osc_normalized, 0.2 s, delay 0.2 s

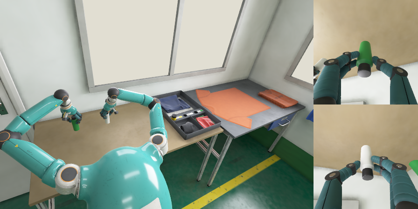R 526 -61 979, 34 14 -93, -34 94 1, 24, tips 0 -19 145, 12 20 146, -12 22 146. L 532 156 995, 23 -12 -97, 47 88 0, 28, tips 0 22 145, 12 -22 146, -12 -24 146. Base. Camera -440 160 1727, 70 -46 -55, -50 -86 8

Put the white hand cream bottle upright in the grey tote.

[0.000, 0.000, 0.000, 0.000, 0.000, 0.000, 0.86, 0.000, 0.000, 0.000, 0.000, 0.000, 0.000, 0.000, 0.000, 0.000, 0.000, 0.000, 0.000, 0.000, 0.000, 0.000, 0.78, 0.000, 0.000, 0.000, 0.000, 0.000, 0.000, 0.000, 0.000, 0.000, -0.006, -0.057, 0.000]
